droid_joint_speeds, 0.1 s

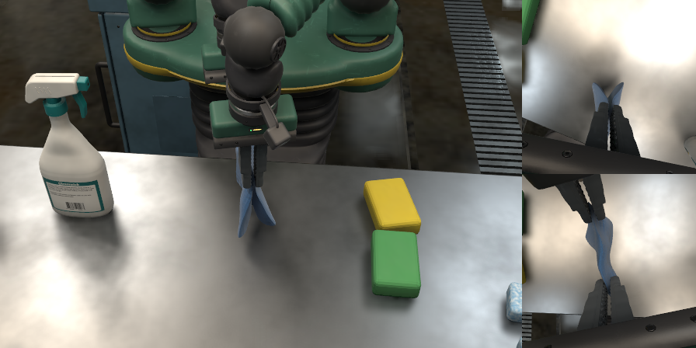R joints -14 7 21 117 -10 45 26, 406 11 132, 21 5 -98, 25 -97 0, 8. L joints 4 38 35 76 -15 79 -136, 508 36 131, -14 -4 -99, 26 -97 1, 6. Torso joints 614. Base. Camera 1203 131 786, -73 -9 -68, -11 99 -1

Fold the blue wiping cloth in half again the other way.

[0.20, -0.24, 0.06, 0.18, 0.49, 0.01, -1.43, 0.93, 0.34, -0.56, -0.08, 0.75, 0.40, -0.35, 0.65, 0.93, 0.000, 0.000, 0.000, 0.00]
